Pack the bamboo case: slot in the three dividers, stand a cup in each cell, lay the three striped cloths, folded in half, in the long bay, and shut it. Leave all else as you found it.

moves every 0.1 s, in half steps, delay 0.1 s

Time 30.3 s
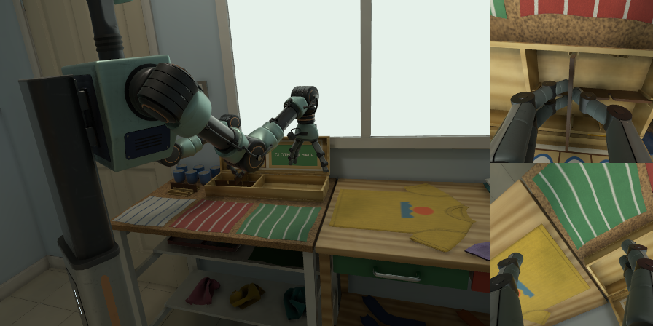C518 R545601536500600500437500578126t500425646i512574647m488574647e492570483 L480630609508600499407508535000t500507644i512491646m488491646e415584558

L499508498
L499508498
L499510496
L499510496
L499508498
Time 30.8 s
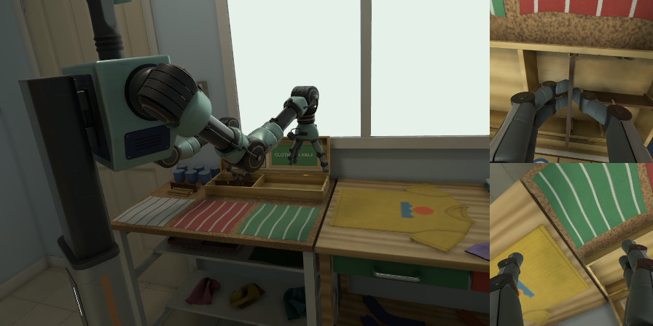C518 R545601536500600500437500578126t500425646i512574647m488574647e492570483 L480634609509600499407509535000t500507644i512491646m488491646e415584557

L499508498
L499508498
L497508499
L497508499
L499510498
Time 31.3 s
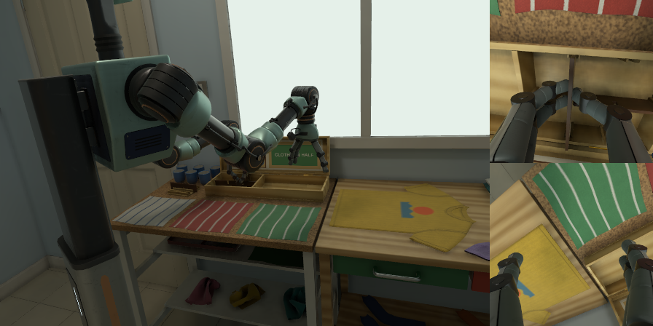C518 R545601536500600500437500578126t500425646i512574647m488574647e492570483 L480636609509600499407509535000t500507644i512491646m488491646e414584557

L499510498
L499508498t500480489i500520490m500518491
L499508498
L499508498
L497508497
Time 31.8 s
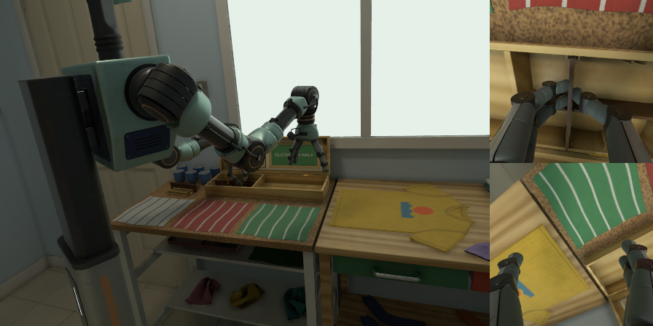C518 R545601536500600500437500578126t500425646i512574647m488574647e492570483 L480640609509600499407509535000t500507645i512492646m488491645e415584557

L497508497
L499510498
L499510498
L499498498
hold
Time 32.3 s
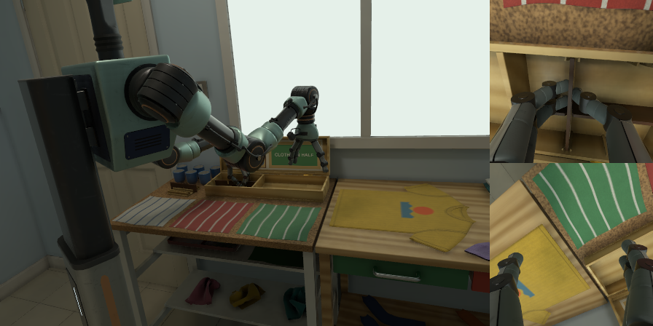C518 R545601536500600500437500578126t500425646i512574647m488574647e492570483 L480642609509600499407509535000t500507645i512492646m488491645e415584557

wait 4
Lt500482490i500518491m500516492
Lt500491496i500508496m500508497
Lt500501500i500499500m500499500
Lt500502500i500498500m500498500
Lt500503500i500497500m500497500
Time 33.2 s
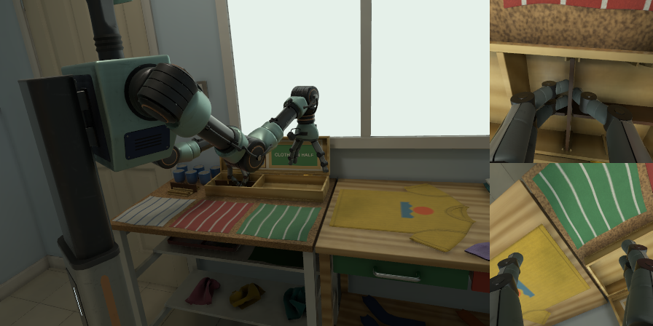C518 R545601536500600500437500578126t500425646i512574647m488574647e492570483 L480642609509600499407509535002t500509645i512490646m488490646e415584557

Lt500503500i500497500m500496500
Lt500503500i500496500
Lt500504500i500497500m500498500
Lt500504500m500499500
Lm500499500
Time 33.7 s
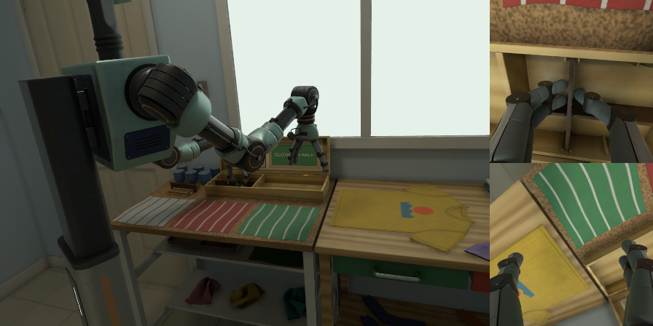C518 R545601536500600500437500578126t500425646i512574647m488574647e492570483 L480642609509600499407509535011t500514645i512486646m488486646e415585557

Li500499501m500499501
Lm500499501
hold
Lt500501500
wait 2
L497486499
L497472499
L497458499
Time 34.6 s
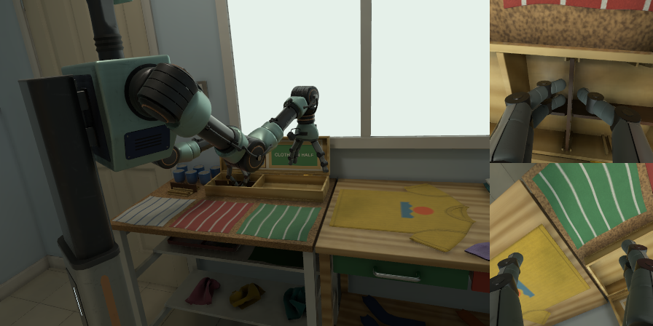C518 R545601536500600500437500578126t500425646i512574647m488574647e492570483 L480640609509600499407509535015t500517645i512485647m488485647e414585557

L493452498500496500500
L482462502501488502500
L470476505499480503500
L462488508498474501500
L459496509498472501500
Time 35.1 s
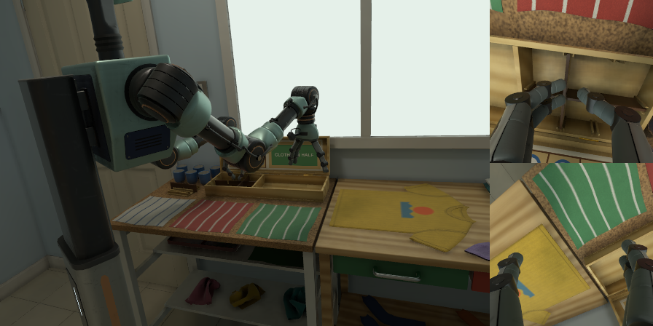C518 R545601536500600500437500578126t500425646i512574647m488574647e492570483 L475631610508600499403508524015t500517645i512485647m488485647e410586558

L455498510499470503500
L457498510499470503500
L457496510499470503500
L457498510499470503500
L455498510499470503500
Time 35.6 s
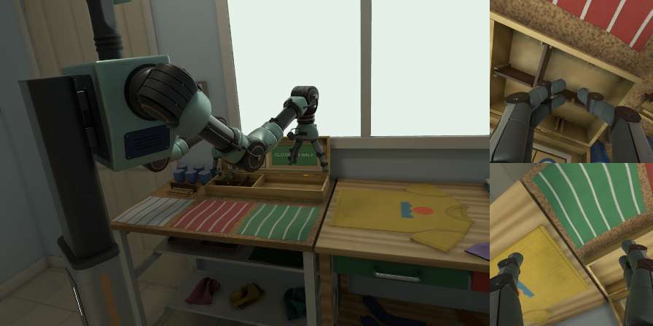C518 R545601536500600500437500578126t500425646i512574647m488574647e492570483 L463631613507600500400507496015t500517645i512485647m488485647e400588561

L456498508498470501500
L457496510500470500500
L457498510499472503500
L457498510499472503500
L457496510499470503500
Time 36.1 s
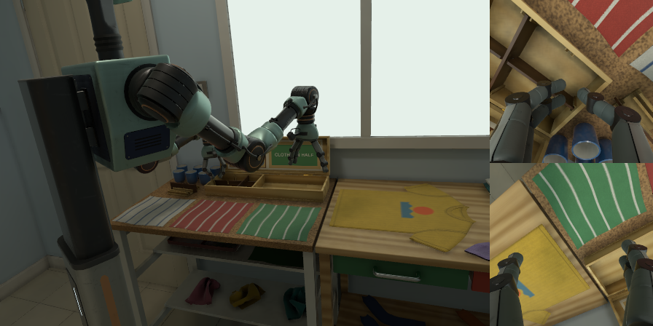C518 R545601536500600500437500578126t500425646i512574647m488574647e492570483 L451631617505600501405505468015t500517645i512485647m488485647e389588564

L459496509499470503500
L457498510499470503500
L457496510500470500500
L457498510500470500500
L457498510499470503500
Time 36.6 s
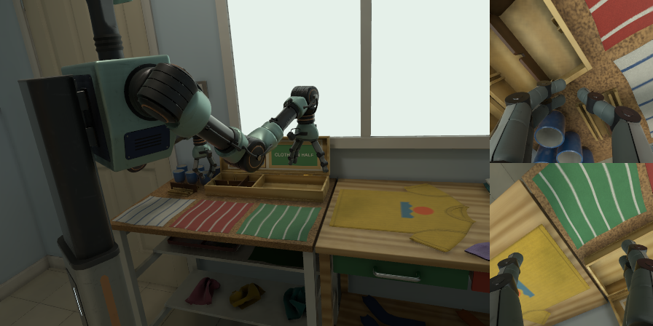C518 R545601536500600500437500578126t500425646i512574647m488574647e492570483 L440631620503600501418503443015t500517645i512485647m488485647e378586567

L457496510499470503500
L459496509499472503500
L457498510499472503500
L456498508498470501500
L456498508498470501500
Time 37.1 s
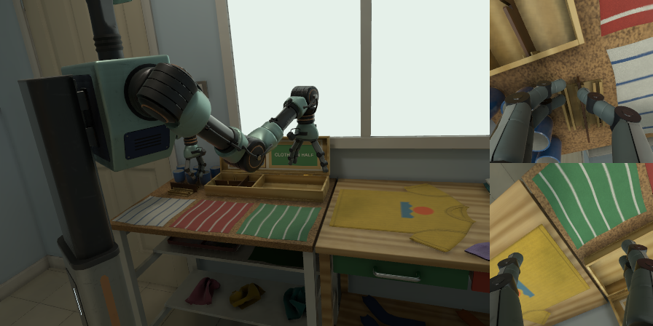C518 R545601536500600500437500578126t500425646i512574647m488574647e492570483 L428631623501600500437501422015t500517645i512485647m488485647e366581571

L461506510501476502500
L463520509501482502500
L474536505500490500500
L482544504500496500500
L492538501
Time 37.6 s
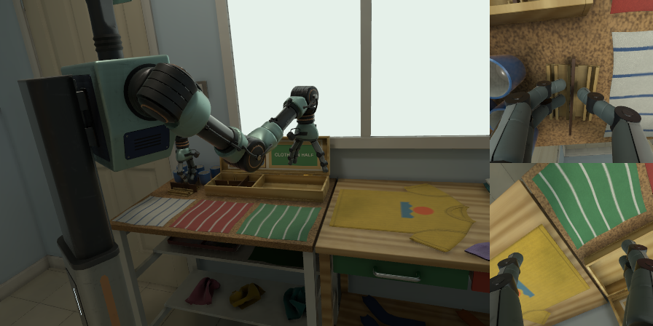C518 R545601536500600500437500578126t500425646i512574647m488574647e492570483 L419637626500600500452500412015t500517645i512485647m488485647e361579571

L497528499
L501514497
hold
hold
hold
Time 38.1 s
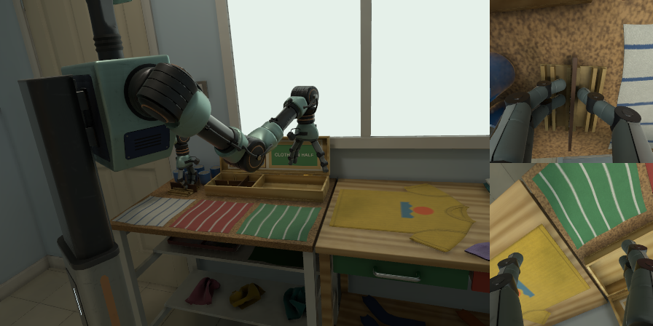C518 R545601536500600500437500578126t500425646i512574647m488574647e492570483 L418642626500600500452500412015t500517645i512485647m488485647e362581570

Lt500496501i500506500m500505500
hold
Li500506500m500505500
Lt500494500i500506500m500506500
Lt500494500i500506500m500506500
Lt500494500m500506500
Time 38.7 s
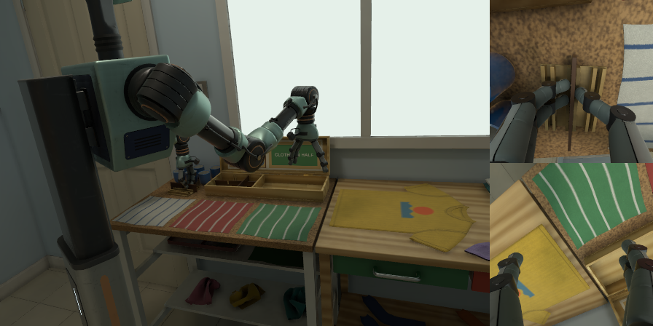C518 R545601536500600500437500578126t500425646i512574647m488574647e492570483 L418642626500600500452500412004t500512646i512491647m488491647e362581569

Lt500494497i500505497m500504498
Lt500485491i500512493m500511494
Lt500477485i500519489m500517490
Lt500476485i500520489m500518489
Lm500518490
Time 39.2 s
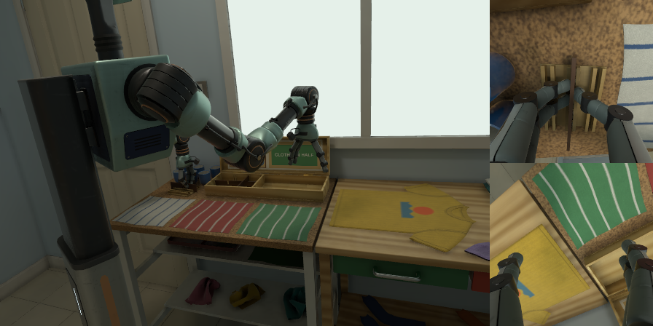C518 R545601536500600500437500578126t500425646i512574647m488574647e492570483 L418642626500600500452500412000t500509645i512493646m488493646e362581569

L499496496t500477487
hold
L499492498
L499482498
L501466497
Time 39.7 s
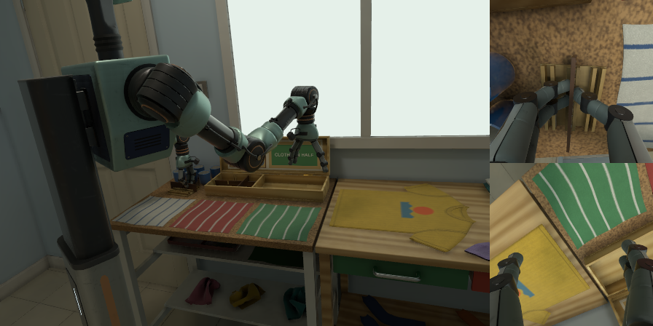C518 R545601536500600500437500578126t500425646i512574647m488574647e492570483 L418642626500600500452500412000t500509645i512493646m488493646e361580570

L502452495
L506444493
L510444492500502500500
L517452489500508500500
L526466488500516500500
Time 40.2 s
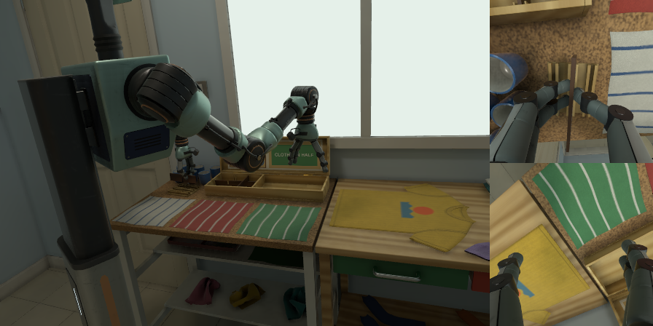C518 R545601536500600500437500578126t500425646i512574647m488574647e492570483 L420629625500600500451500413000t500509645i512493646m488493646e360577573

L533480486500522500500
L536490482500526500500
L534494483500528500500
L534498483500530500500
L536498482500530500500
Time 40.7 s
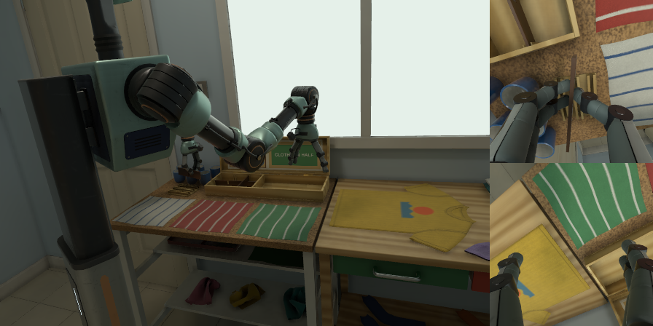C518 R545601536500600500437500578126t500425646i512574647m488574647e492570483 L429626622500600500432500427000t500509645i512493646m488493646e370582571

L534498483500530500500
L535496485500530500500
L533498486500528500500
L532498488502528499500
L528498490501530497500
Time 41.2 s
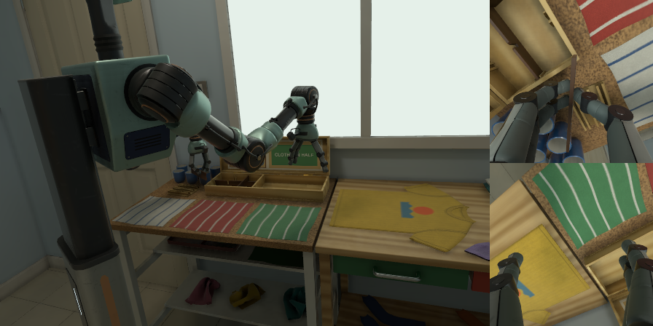C518 R545601536500600500437500578126t500425646i512574647m488574647e492570483 L439626618500600500414500448000t500509645i512493646m488493646e380585568

L527496492501530497500
L526498495501528497500
L526498497501530497500
L526498497501530497500
L526498495499528498500
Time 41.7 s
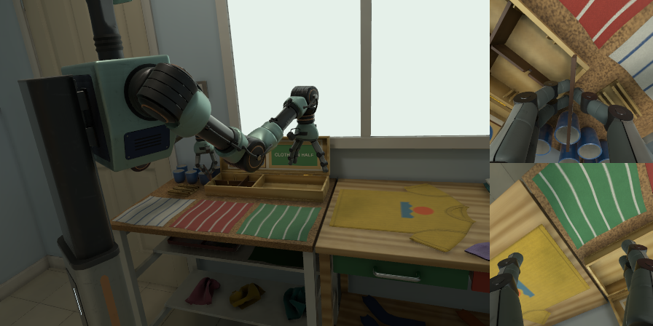C518 R545601536500600500437500578126t500425646i512574647m488574647e492570483 L446626617502600500403502475000t500509645i512493646m488493646e387586566

L526498495499528498500
L526498495501530497500
L526498495501530497500
L526496495501528497500
L526498495501528497500
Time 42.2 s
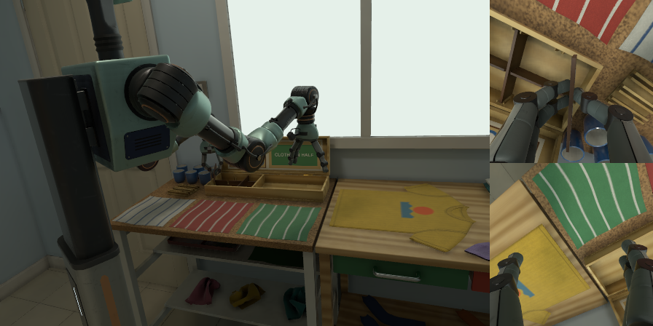C518 R545601536500600500437500578126t500425646i512574647m488574647e492570483 L454626617504600499400504502000t500509645i512493646m488493646e395586565

L526498495501530497500
L526498495501530497500
L522502496501526497500
L519506495499522498500
L516508496499518498500
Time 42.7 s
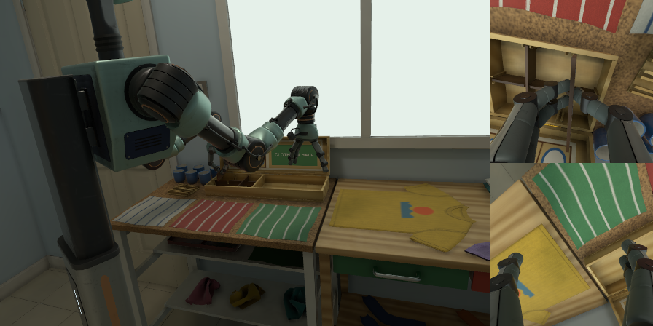C518 R545601536500600500437500578126t500425646i512574647m488574647e492570483 L461627616506600498404506529000t500509645i512493646m488493646e401586564

L508510497501510497500
L503508497502504499500
L501504497500502500500
hold
hold
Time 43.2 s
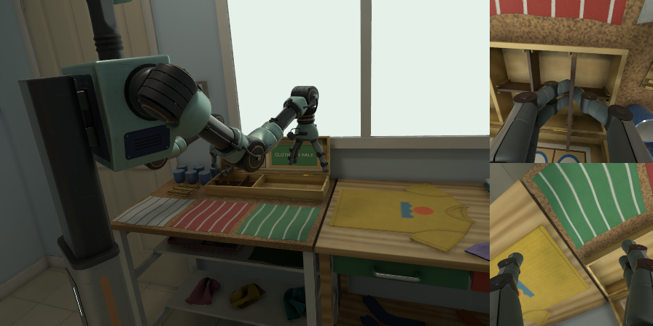C518 R545601536500600500437500578126t500425646i512574647m488574647e492570483 L463629616506600498407507536000t500509645i512493646m488493646e402586564

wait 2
L499500496
L500504496500498500500
L500504496
L500504496
L500508496
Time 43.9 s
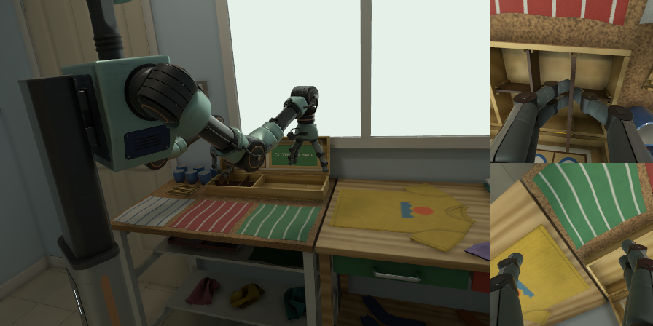C518 R545601536500600500437500578126t500425646i512574647m488574647e492570483 L463630616507600498407507535000t500509645i512493646m488493646e402586563

L499510498
L499508498
L499508498
L499508496
L499508496t500478488i500521489
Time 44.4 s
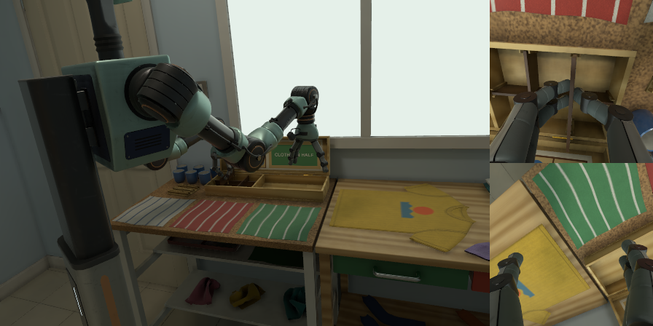C518 R545601536500600500437500578126t500425646i512574647m488574647e492570483 L463633616506600497407507535000t500509645i512493646m488493646e402586562

L499508498
L499508498
L499508498
L499510498
L499510498
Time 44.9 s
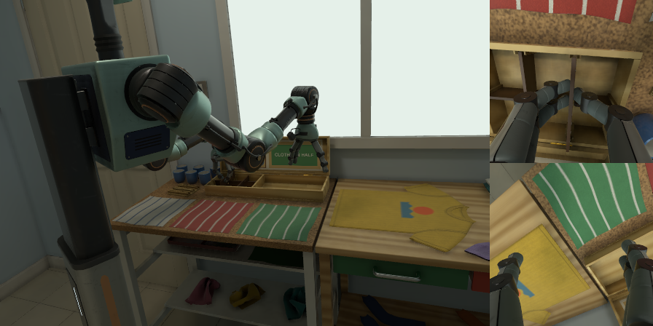C518 R545601536500600500437500578126t500425646i512574647m488574647e492570483 L463637615507600497407507535000t500509645i512493646m488493646e402586562

L499508498
L499508498
L499508498
L499508496
L499508496
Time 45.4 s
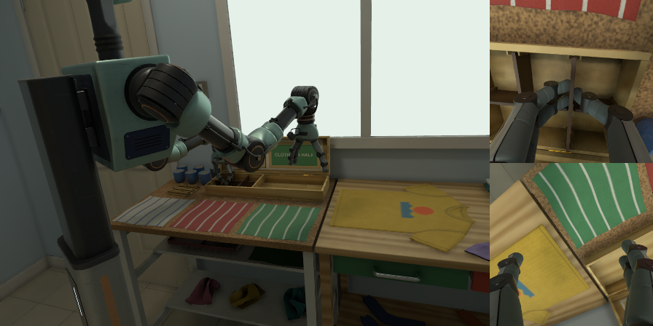C518 R545601536500600500437500578126t500425646i512574647m488574647e492570483 L463640616506600497407507535000t500509645i512493646m488493646e402587561

L499508498
L499508498
L499508498
L499506498
L499498498
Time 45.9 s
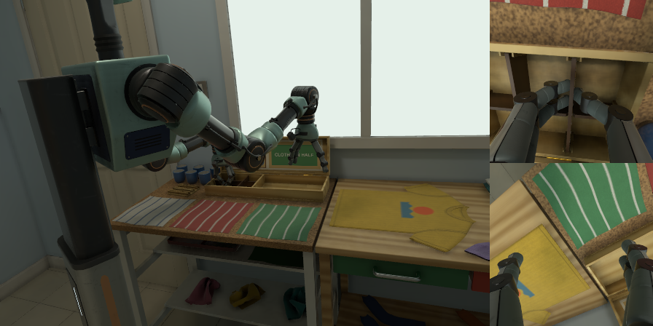C518 R545601536500600500437500578126t500425646i512574647m488574647e492570483 L463642615507600498407507535000t500509645i512493646m488493646e402587561

hold
L499498498
hold
hold
hold
Lt500484492i500515493m500513494
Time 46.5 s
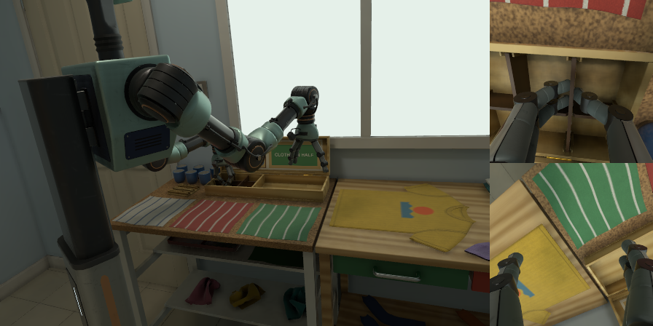C518 R545601536500600500437500578126t500425646i512574647m488574647e492570483 L463642615507600497407507535000t500509645i512493646m488493646e402587561

Lt500495498i500505498m500504498
Lt500501500i500499500m500499500
Lt500502500i500498500m500498500
Lt500503500i500497500m500497500
Lt500504500i500495500m500495500
Lt500506500i500493500m500494500
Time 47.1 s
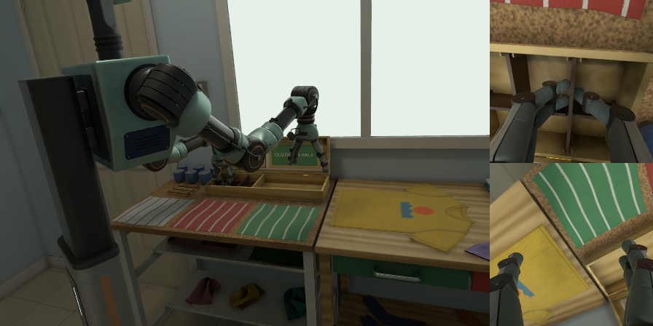C518 R545601536500600500437500578126t500425646i512574647m488574647e492570483 L463642615506600497407507535005t500512645i512490647m488490646e402587561

Lt500504500i500495500
Lt500502500
hold
hold
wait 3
L497484499t500505500i500494500m500495500
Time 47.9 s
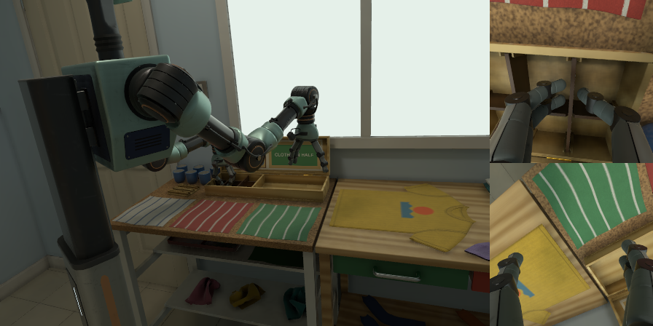C518 R545601536500600500437500578126t500425646i512574647m488574647e492570483 L463642615507600497407507535015t500517645i512485647m488485646e402587561

L496468500t500514500i500486500m500486500
L494450500t500521500i500478500m500478500
L489440504502500499500t500522500i500478500m500477500
L473448514504500499500i500484500m500484500
L456462525506500500500
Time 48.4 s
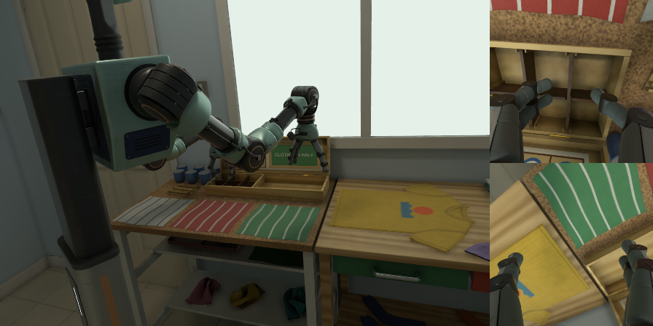C518 R545601536500600500437500578126t500425646i512574647m488574647e492570483 L460630617507600499407507535062t500540646i512462647m488461647e399586564

L442476532510500498500
L435486537510500498500
L432490540511500500500
L430490541513500500500
L429492539513502500500
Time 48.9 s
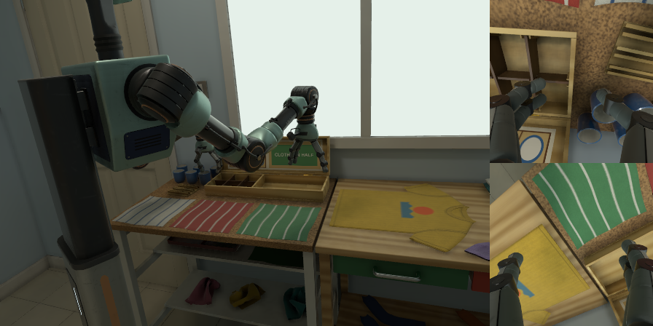C518 R545601536500600500437500578126t500425646i512574647m488574647e492570483 L443626628508599509407504535068t500543645i512458647m488458646e380584570

L430490541513502500500
L430490541512500498500
L431490543512500498500
L436492545512500498500
L442492551512500498500
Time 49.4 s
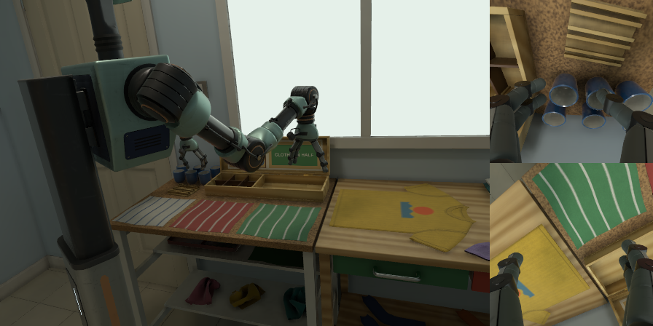C518 R545601536500600500437500578126t500425646i512574647m488574647e492570483 L424624641509597520407501537068t500543645i512458647m488458646e359574576

L453494558510500498500
L458496565508500499500
L464496569509500497500
L464496569509500497500
L462496570509500497500
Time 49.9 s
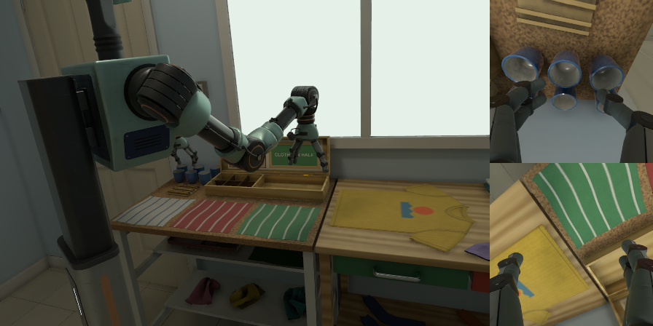C518 R545601536500600500437500578126t500425646i512574647m488574647e492570483 L413624660512595528407501537068t500543645i512458647m488458646e355567581

L462496570509500497500
L464498569508500497500
L465500566508500497500
L471510560508500497500
L478518549506500500500
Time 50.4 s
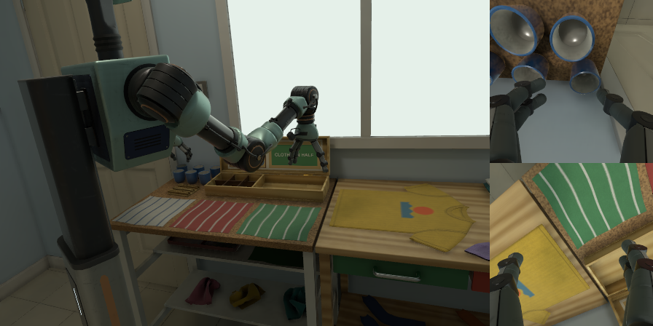C518 R545601536500600500437500577126t500425646i512574647m488574647e492570483 L403625679515593534407501537068t500543645i512458647m488458646e362564586

L487520533504500500500
L494518517
L496508506
L499500498
L499496496
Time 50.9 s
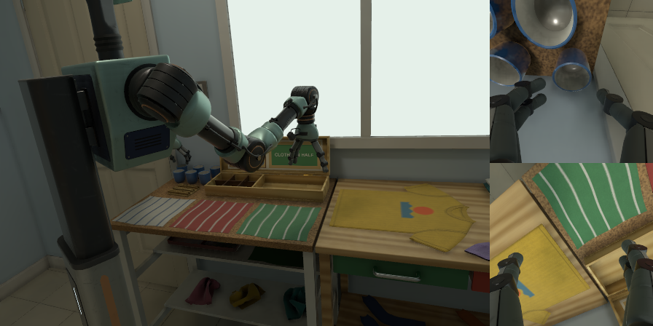C518 R545601536500600500437500578126t500425646i512574647m488574647e492570483 L401629685515592536407500537068t500543645i512458647m488458646e369564588

hold
hold
L499502496
L499506496
L500508496
L500506496
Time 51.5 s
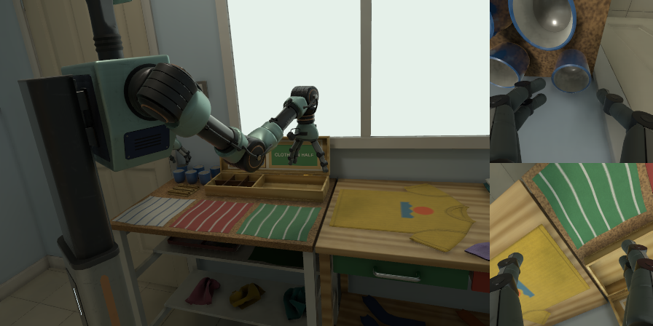C518 R545601536500600500437500578126t500425646i512574647m488574647e492570483 L401631684515592536407500537068t500543645i512458647m488458646e369564588

L499508496
L499508496
L500506496
L500506496
L499508496
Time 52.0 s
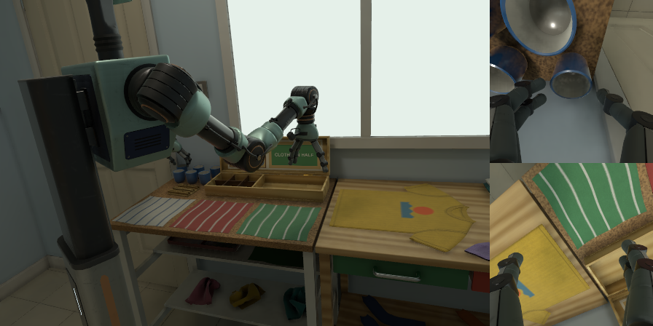C518 R545601536500600500437500578126t500425646i512574647m488574647e492570483 L401633684515592536407500537068t500543645i512458647m488458646e371564588

L499510496
L500508496
L500506496
L499506496
L499506496
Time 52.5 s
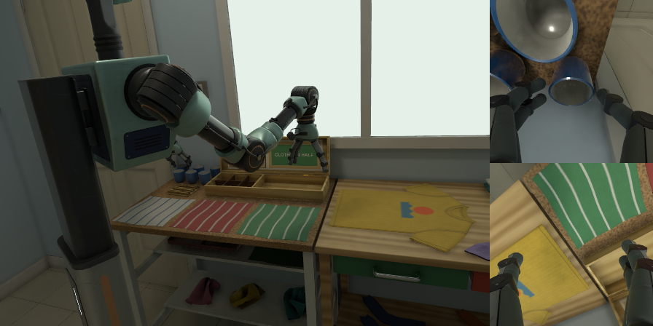C518 R545601536500600500437500578126t500425646i512574647m488574647e492570483 L401637684515592536407500537068t500543645i512458647m488458646e373565588

L500504496
hold
hold
L499496496
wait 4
Lt500495500i500505500m500505500
hold
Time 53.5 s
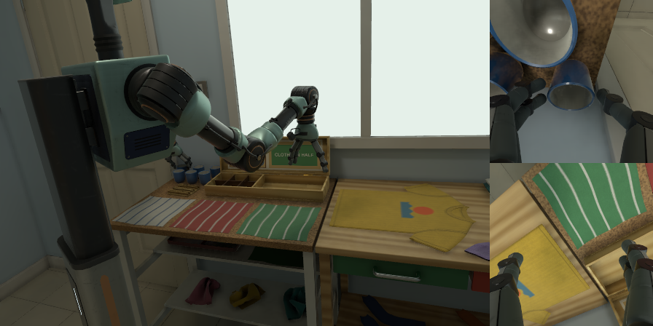C518 R545601536500600500437500578126t500425646i512574647m488574647e492570483 L401638684515592536407500537067t500542645i512459647m488459646e373565588

Lt500495500m500505500
Lt500495500i500505500m500505500
Lt500495500i500505500m500505500
Lt500495500i500505500m500505500
Lt500499500i500501500m500501500
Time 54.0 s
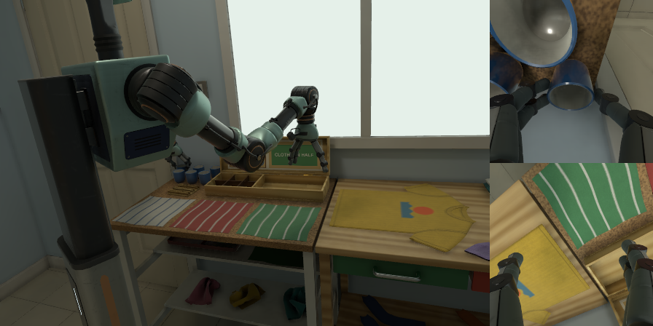C518 R545601536500600500437500578126t500425646i512574647m488574647e492570483 L401638684515592536407500537055t500537646i512465647m488465647e373565588

Lt500493499i500505499m500504499
Lt500487497i500509498m500509498
Lt500483496i500513497m500512498
hold
Lt500484497i500513498m500513498
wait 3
L498482494
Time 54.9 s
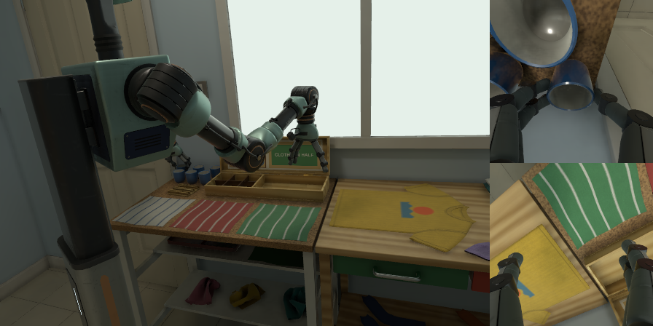C518 R545601536500600500437500578126t500425646i512574647m488574647e492570483 L401638684515592536407500537052t500535645i512466647m488466646e373565588

L498466494
L500450494
L501438491
L505434483
L512440474500502500500
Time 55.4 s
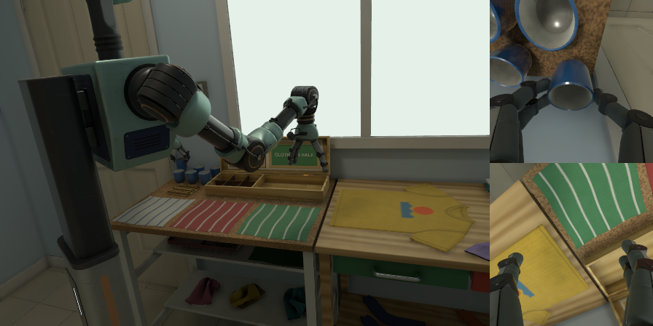C518 R545601536500600500437500578126t500425646i512574647m488574647e492570483 L401625683515592536407500537052t500535645i512466647m488466646e365563587

L525456463500508500500
L536474453499512498500
L542486446499514498500
L544494445500516500500
L547496442500518500500
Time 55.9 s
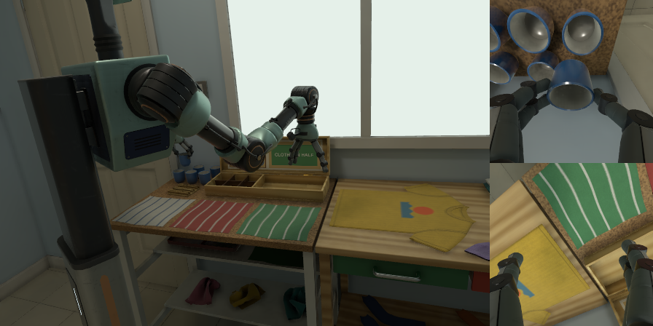C518 R545601536500600500437500578126t500425646i512574647m488574647e492570483 L411619671518592534412500547052t500535645i512466647m488466646e357564583

L549496441500516500500
L551496441500516500500
L547498442499518498500
L547498442499518498500
L547498442500516500500
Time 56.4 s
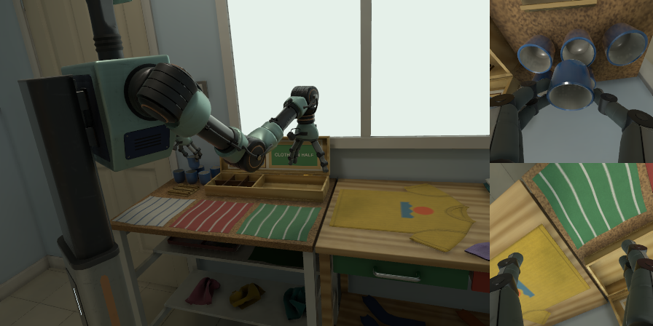C518 R545601536500600500437500578126t500425646i512574647m488574647e492570483 L425619655524592531420501561052t500535645i512466647m488466646e355569579

L548496444500516500500
L548496444500516500500
L550498445500516500500
L554498450500516500500
L559496459500514500500
